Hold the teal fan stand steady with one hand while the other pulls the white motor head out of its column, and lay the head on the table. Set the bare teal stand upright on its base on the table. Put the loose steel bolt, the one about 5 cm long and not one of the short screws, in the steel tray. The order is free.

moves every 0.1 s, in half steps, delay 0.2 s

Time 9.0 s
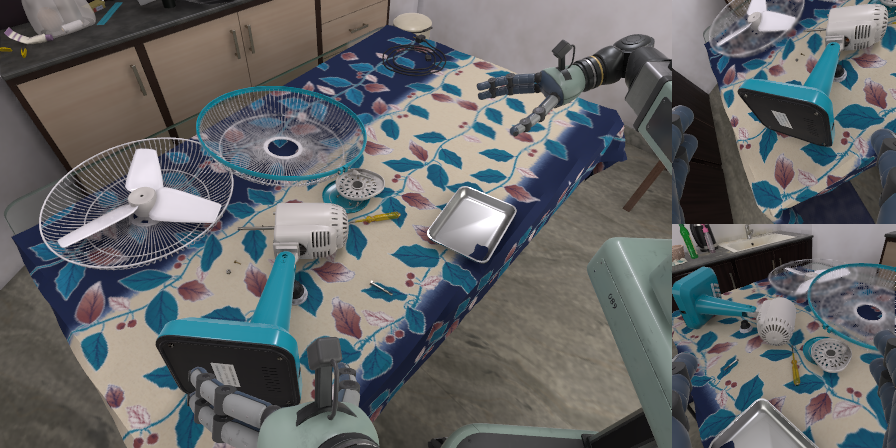C549 R578611427407533484485505599126t500425646i512574647m488574647e632590412 L485601293456563564590537525126t500575645i512426647m488426647e535567249

R498498499 L498500499
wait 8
R496500495t500501500i500499500m500499500
R482510481499504492500t500512500i500488500m500488500
R463524467497510480500
R441536468496514469500t500511499i500489499m500489499
R429544481495518464500t500507499i500490499m500490499
R418550499493518460500t500506500i500489500m500489500
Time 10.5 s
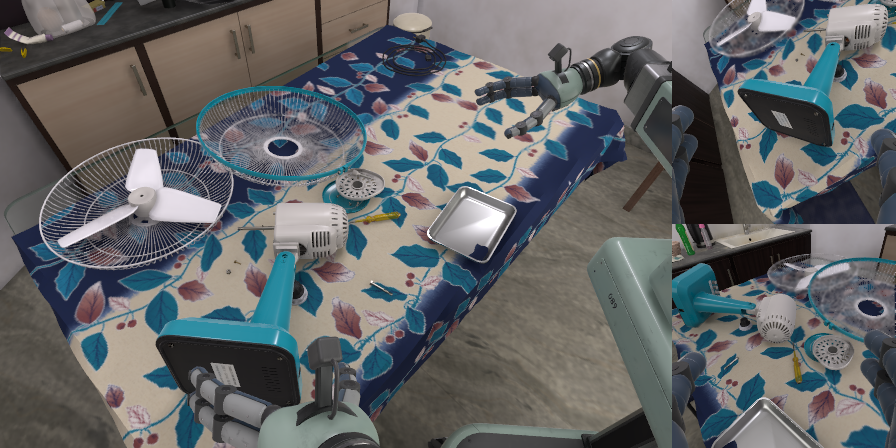C549 R576613425408536485487507599113t500434646i512564647m488564647e630589409 L485601293456563564590537525126t500575645i512426647m488426647e535567249

R409552504493520460500t500506500i500488500m500488500
R399552501493520460500t500506500i500488499m500488499
R392550491495520461500t500507500i500488495m500488495
R386548474495520461500t500508500i500488490m500488490
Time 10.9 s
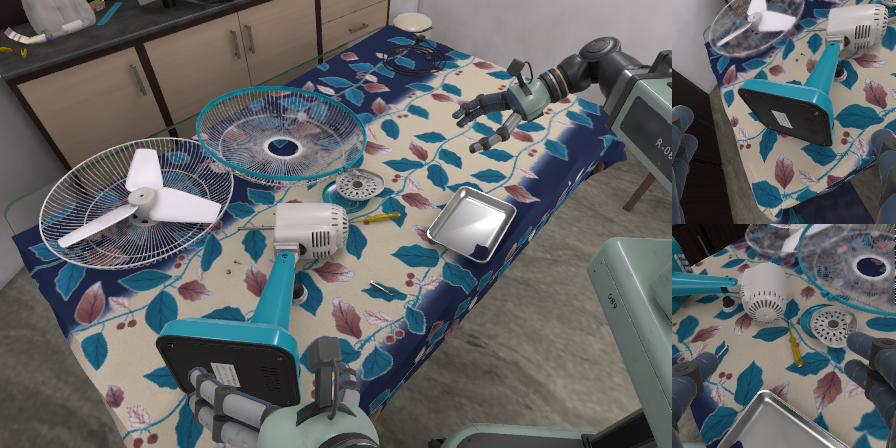C549 R562622423417556492499513599093t500442646i512552647m488552647e615587403 L485601293456563564590537525126t500575645i512426647m488426647e535567249

R385546460496518462500t500509500i500487485m500487485
R389544444495518464500t500509496i500489488m500489488
R396542432495518466500t500509492i500490493m500490493
R406542419495518466500t500509489i500490498m500490498
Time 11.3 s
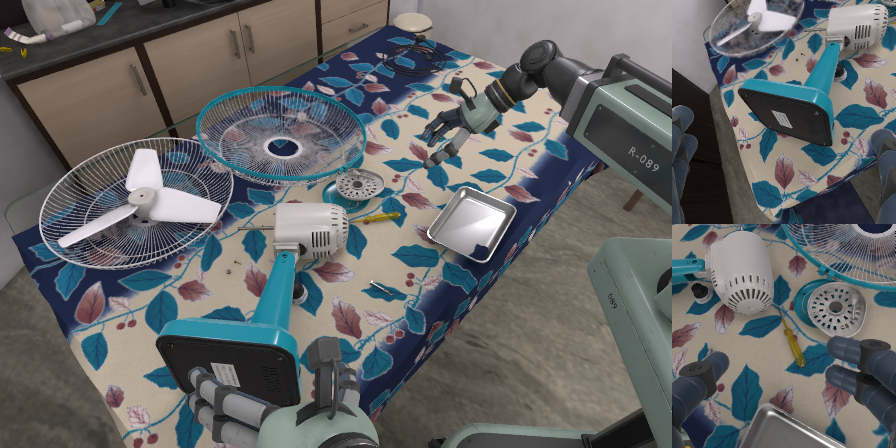C549 R541633419435576499516515598064t500453646i512533635m488533635e588586395 L484601293456563564590537525126t500575645i512426647m488426647e535567249

R414542408495516466500t500512487i500495500m500495500
R426544399495516466500t500511491i500495500m500495500
R438544390494516468500t500509495i500496500m500496500
R454546385494516468500t500507498
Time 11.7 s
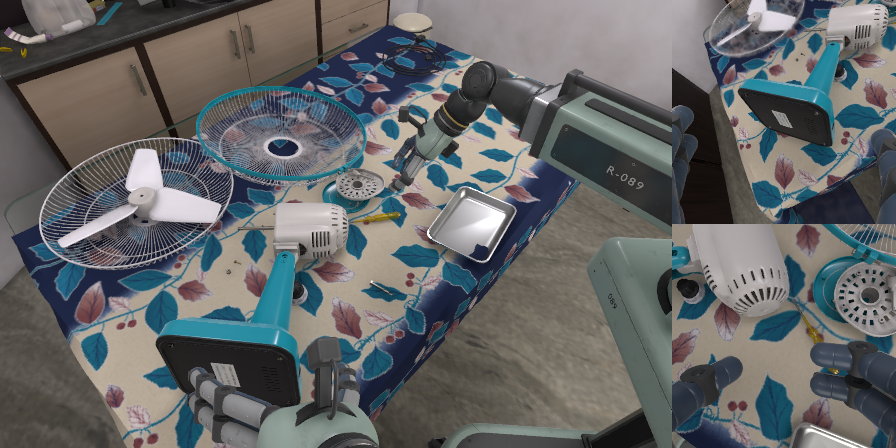C549 R527640408449586502527513595043t500464635i512524631m488524631e573587386 L484601293456563564590537525126t500575645i512426647m488426647e535567249

R470550384493516467500t500505500i500498500m500498500
R490560390494516465500t500504500
R507572398493518462500t500505499i500498499m500498499
R516582419493518462500t500503500i500500501m500500501
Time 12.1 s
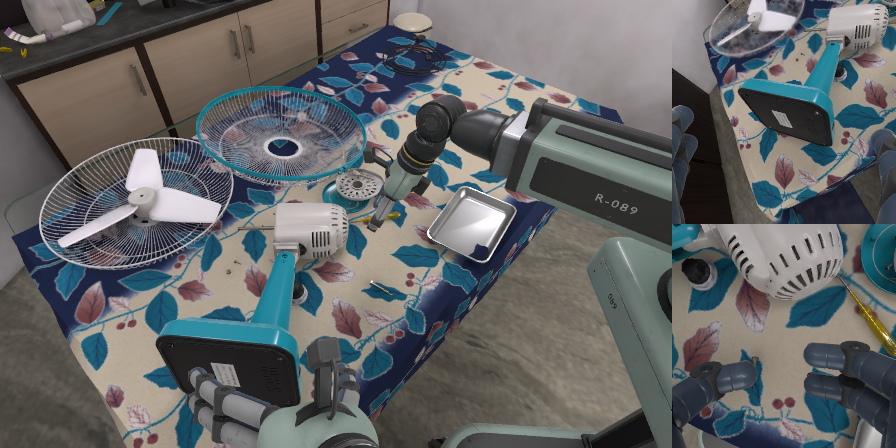C549 R518650386470595503540509591029t500475629i512521631m488521631e555591367 L484601293456563564590537525126t500575645i512426647m488426647e535567249

R515586444494518465500t500502499i500498499m500498499
R507576470495514471500t500501500i500501500m500501500 L500498500
R502560487495510476500
R500536497t500500501
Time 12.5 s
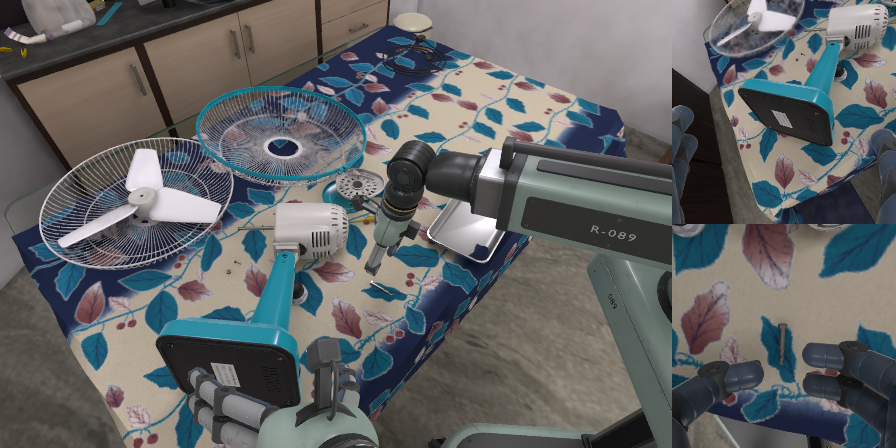C549 R520664373492600502551503586024t500478629i512520630m488520630e546600360 L484601293456563564590537525126t500575645i512426647m488426647e535567249

hold
hold
hold
hold
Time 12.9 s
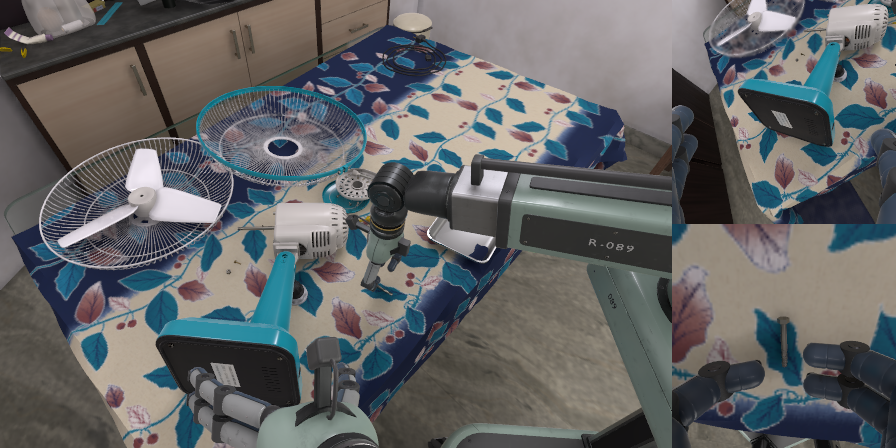C549 R521671372500600500554500584025t500478630i512521630m488521630e542604360 L484601293457563564590537525126t500575645i512426647m488426647e535567249

hold
hold
R498496499
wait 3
R502522501500502500500
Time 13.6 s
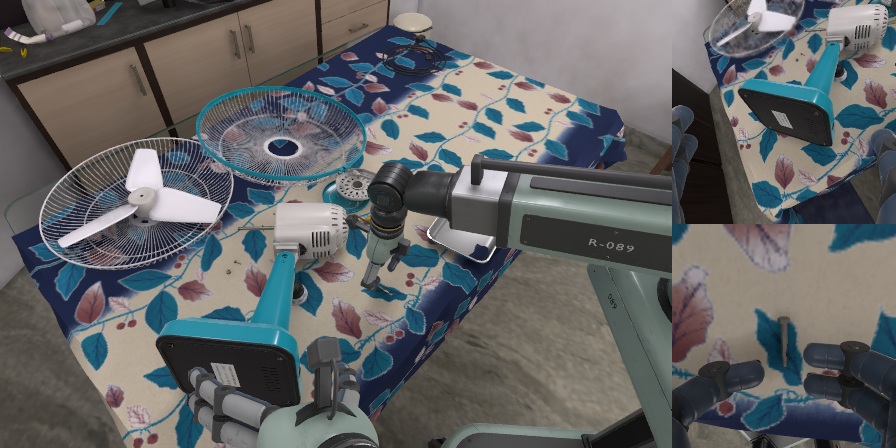C549 R520671372500600500554500584025t500478630i512521630m488521630e542604360 L484601293457563564590537525126t500575645i512426647m488426647e535567249

R504546501500504500500
R506562502
R504558501500504500500
R503548500
R503536500
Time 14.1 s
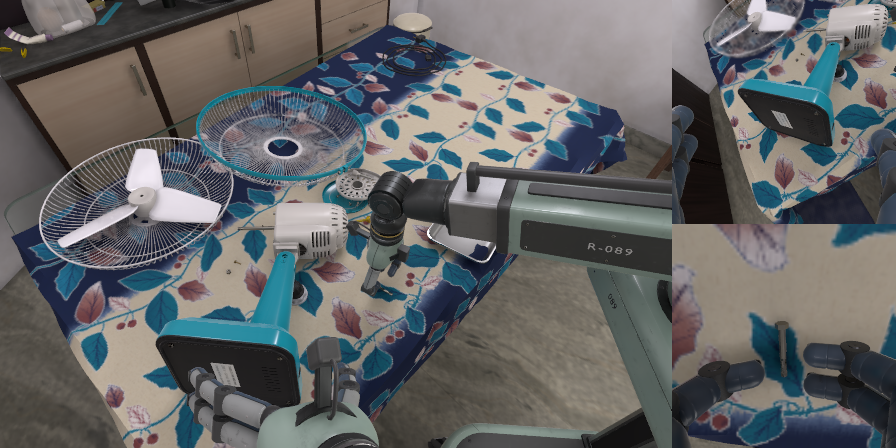C549 R521678372500600500555500583025t500478630i512521630m488521630e543611361 L484601293457563564590537525126t500575645i512426647m488426647e535567249

R500522500500500500500
hold
Ri500500501m500500501
hold
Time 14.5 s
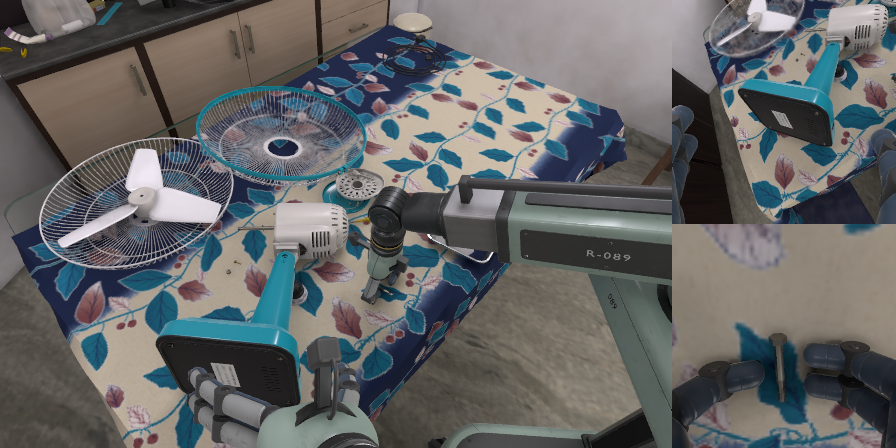C549 R521684372500600500556500583025t500479629i512520630m488520630e542615361 L485601293456563564590537525126t500575645i512426647m488426647e535567249

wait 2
Rt500504501i500496501m500496501
hold
Ri500496501m500496501
Rt500503500i500496500m500496500
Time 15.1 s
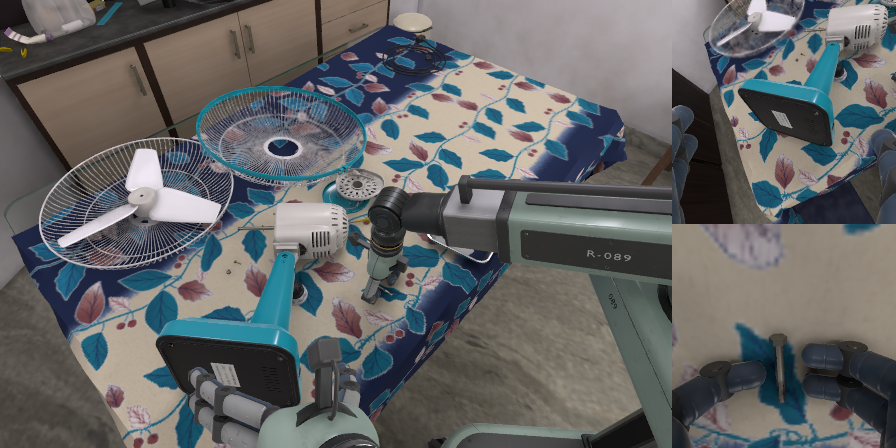C549 R521684372500600500556500583020t500481629i512518630m488518630e542615361 L485601293456563564590537525126t500575645i512426647m488426647e535567249

Rt500498500i500495500m500495500
hold
Ri500496500m500496500
Ri500496501m500496501
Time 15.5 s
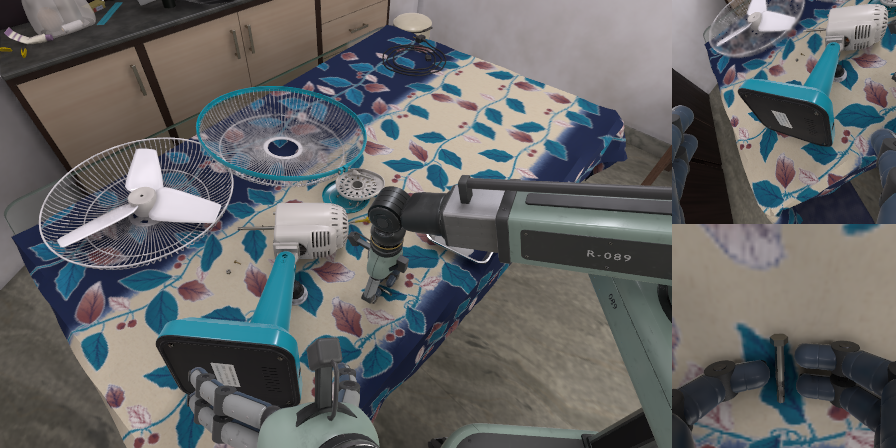C549 R521684372500600500556500583016t500481629i512514630m488514630e542615361 L485601293456563564590537525126t500575645i512426647m488426647e535567249

Ri500496501m500496501
Ri500496501m500496501
Ri500495500m500495500
Ri500501500m500495500
Ri500501500m500495500
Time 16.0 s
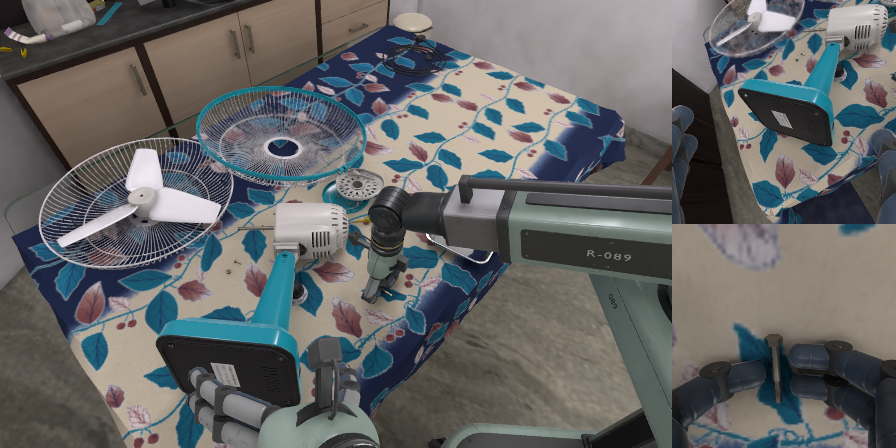C549 R521684372500600500556500583015t500479629i512511631m488511630e542615361 L485601293456563564590537525126t500575645i512426647m488426647e535567249

Rm500496500
Rm500496501
Rm500496501
Rm500496501
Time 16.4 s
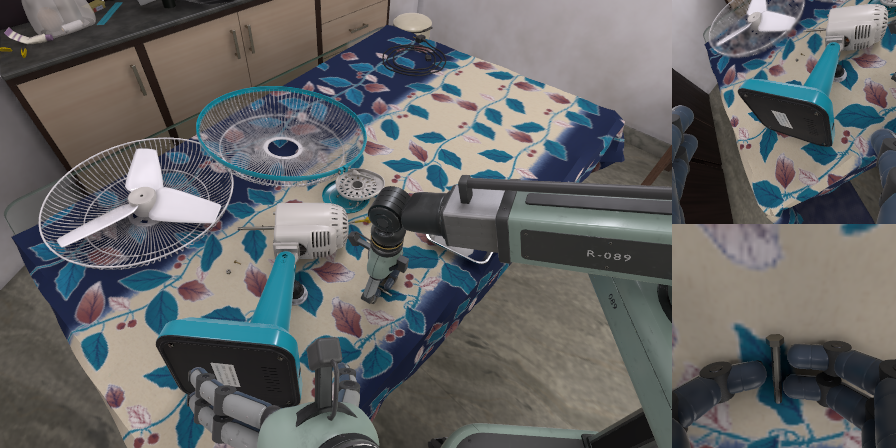C549 R521684372500600500556500583011t500480629i512511630m488506630e542615361 L485601293456563564590537525126t500575645i512426647m488426647e535567249

Rt500504500i500499500m500499500
Rt500507499i500498499m500499499
Ri500497499m500499499
R500498500
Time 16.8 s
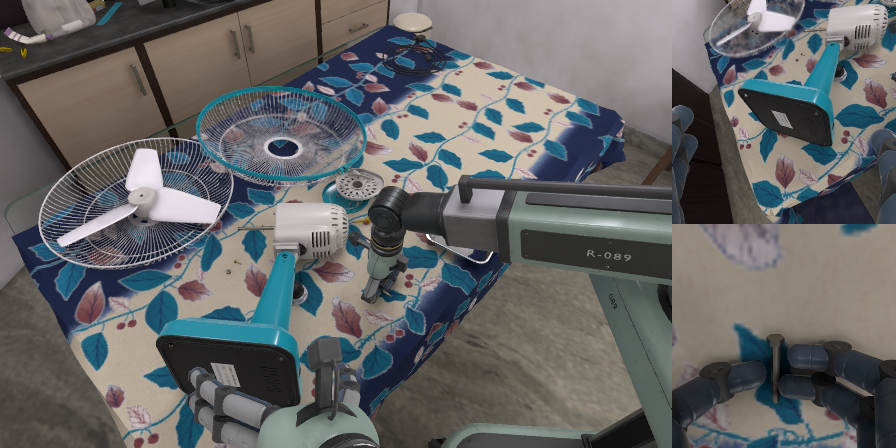C549 R521684372500600500556500583010t500480629i512511630m488503630e542615361 L485601293456563564590537525126t500575645i512426647m488426647e535567249

R500492500t500504499
R500482500i500498500m500498500
R500476500t500502500i500498500
R501466498t500502500m500498500
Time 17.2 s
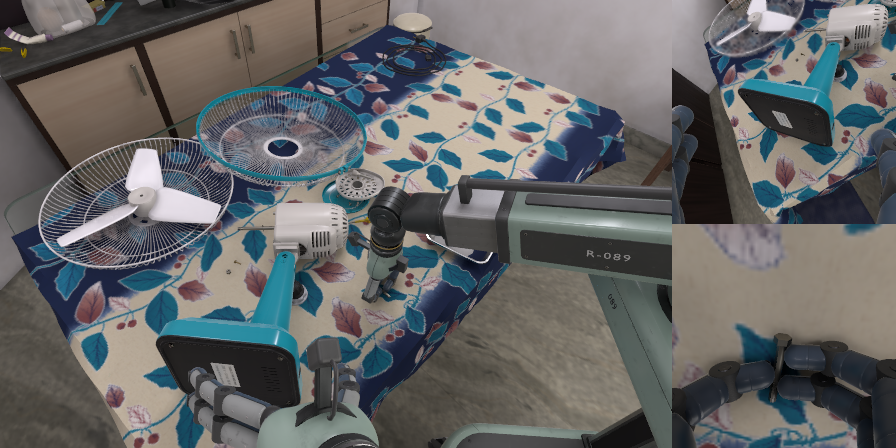C549 R521684372500600500556500583002t500486628i512508629m488503629e542614361 L484601293457563564590537525126t500575645i512426647m488426647e535567249

R500456500i500498500m500497500
R500444500t500503499i500498500m500497499
R500440500
R500446500m500497498
